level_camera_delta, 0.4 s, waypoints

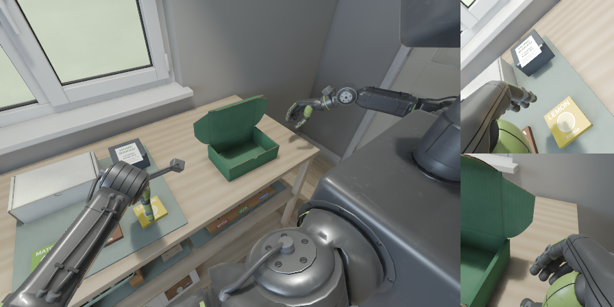R 274 509 744, -46 86 -21, -51 -6 86, 31, tips 15 24 124, 21 70 125, 4 70 125, -13 70 122, -27 72 109. L -223 491 337, -1 100 1, 54 1 -84, 96, tips 15 12 123, 21 -106 124, 4 -106 125, -13 -107 121, -28 -104 102. Base. Camera 1425, 1 68 73, 100 -2 0

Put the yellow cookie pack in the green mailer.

R501500500500500500501t500500500m500500500r500501500l499499500 L474595554499489499500t500500501i500500500m500500500r500500500l500500500
